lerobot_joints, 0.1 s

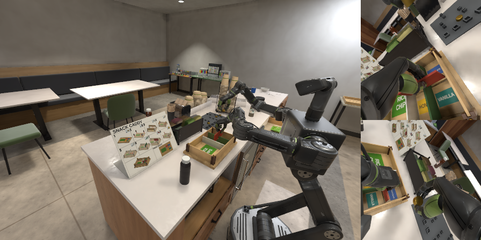R joints 75 58 -39 105 79 -94 16, 490 -292 454, 0 -1 -100, 92 38 0, 22, tips 14 29 124, 24 66 125, 6 66 125, -10 43 56, -22 42 51. L joints 92 -9 -92 79 55 -81 76, 482 -178 307, 3 6 -100, -97 26 -1, 1, tips 15 -38 125, 24 -53 125, 6 -55 125, -10 -43 56, -22 -41 51. Torso joints 442. Base. Camera 430 922 888, 30 -85 -43, -93 -35 4
{"right_j1.pos": 74.6, "right_j2.pos": 58.3, "right_j3.pos": -38.9, "right_j4.pos": 104.5, "right_j5.pos": 78.7, "right_j6.pos": -93.5, "right_j7.pos": 15.5, "right_grip.pos": 23, "right_thumb_x.pos": 14.3, "right_thumb_y.pos": 28.7, "right_thumb_z.pos": 123.7, "right_index_x.pos": 23.9, "right_index_y.pos": 65.9, "right_index_z.pos": 124.8, "right_middle_x.pos": 6.3, "right_middle_y.pos": 65.7, "right_middle_z.pos": 125.2, "right_ring_x.pos": -10.5, "right_ring_y.pos": 43.1, "right_ring_z.pos": 55.8, "right_little_x.pos": -21.8, "right_little_y.pos": 41.6, "right_little_z.pos": 51.2, "left_j1.pos": 92.2, "left_j2.pos": -9.5, "left_j3.pos": -92.1, "left_j4.pos": 79.3, "left_j5.pos": 54.9, "left_j6.pos": -81.1, "left_j7.pos": 76.2, "left_grip.pos": 1, "left_thumb_x.pos": 15.5, "left_thumb_y.pos": -37.9, "left_thumb_z.pos": 124.8, "left_index_x.pos": 23.6, "left_index_y.pos": -53.4, "left_index_z.pos": 124.7, "left_middle_x.pos": 6.1, "left_middle_y.pos": -54.7, "left_middle_z.pos": 125.0, "left_ring_x.pos": -10.1, "left_ring_y.pos": -43.2, "left_ring_z.pos": 55.8, "left_little_x.pos": -21.8, "left_little_y.pos": -41.3, "left_little_z.pos": 51.0, "t1.pos": 442.5, "forward.pos": 0.0, "left.pos": 0.0, "turn_left.pos": 0.0}

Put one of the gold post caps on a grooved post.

{"right_j1.pos": 74.6, "right_j2.pos": 58.4, "right_j3.pos": -38.9, "right_j4.pos": 104.5, "right_j5.pos": 78.7, "right_j6.pos": -93.5, "right_j7.pos": 15.5, "right_grip.pos": 8, "right_thumb_x.pos": 15.3, "right_thumb_y.pos": 47.7, "right_thumb_z.pos": 117.8, "right_index_x.pos": 22.2, "right_index_y.pos": 56.0, "right_index_z.pos": 121.9, "right_middle_x.pos": 5.9, "right_middle_y.pos": 54.8, "right_middle_z.pos": 121.1, "right_ring_x.pos": -10.7, "right_ring_y.pos": 43.4, "right_ring_z.pos": 55.3, "right_little_x.pos": -21.3, "right_little_y.pos": 41.5, "right_little_z.pos": 51.3, "left_j1.pos": 91.2, "left_j2.pos": -9.5, "left_j3.pos": -92.8, "left_j4.pos": 79.3, "left_j5.pos": 53.9, "left_j6.pos": -80.5, "left_j7.pos": 76.6, "left_grip.pos": 0, "left_thumb_x.pos": 18.0, "left_thumb_y.pos": -53.8, "left_thumb_z.pos": 119.4, "left_index_x.pos": 21.0, "left_index_y.pos": -45.0, "left_index_z.pos": 121.4, "left_middle_x.pos": 5.9, "left_middle_y.pos": -48.2, "left_middle_z.pos": 121.2, "left_ring_x.pos": -10.2, "left_ring_y.pos": -43.5, "left_ring_z.pos": 55.6, "left_little_x.pos": -21.4, "left_little_y.pos": -41.3, "left_little_z.pos": 51.0, "t1.pos": 442.5, "forward.pos": 0.1, "left.pos": 0.1, "turn_left.pos": 0.0}
